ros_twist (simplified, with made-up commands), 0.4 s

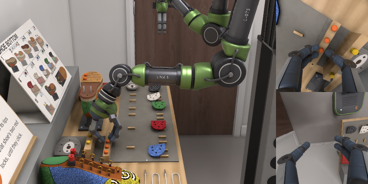R 303 -489 244, 0 0 -100, 3 100 0, 65, tips 0 -41 146, 12 40 146, -12 40 146. L 537 216 42, -4 -1 -100, 93 37 -4, 15, tips 0 16 145, 12 -16 147, -12 -15 146. Base. Camera 424 1307 710, 0 -91 -41, -100 1 -1

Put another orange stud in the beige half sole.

right_twist: {linear: {x: 0.000, y: 0.000, z: 0.000}, angular: {x: 0.00, y: 0.00, z: 0.00}}
right_gripper: {position: 0.064}
right_thumb: {thumb_x: 0.000, thumb_y: 0.000, thumb_z: 0.000}
right_index: {index_x: 0.000, index_y: 0.000, index_z: 0.000}
right_middle: {middle_x: 0.000, middle_y: 0.000, middle_z: 0.000}
left_twist: {linear: {x: 0.000, y: 0.000, z: -0.006}, angular: {x: 0.00, y: 0.00, z: 0.00}}
left_gripper: {position: 0.015}
left_thumb: {thumb_x: 0.000, thumb_y: 0.000, thumb_z: 0.000}
left_index: {index_x: 0.000, index_y: 0.000, index_z: 0.000}
left_middle: {middle_x: 0.000, middle_y: 0.000, middle_z: 0.000}
cmd_vel: {linear: {x: 0.000, y: 0.000}, angular: {z: 0.000}}
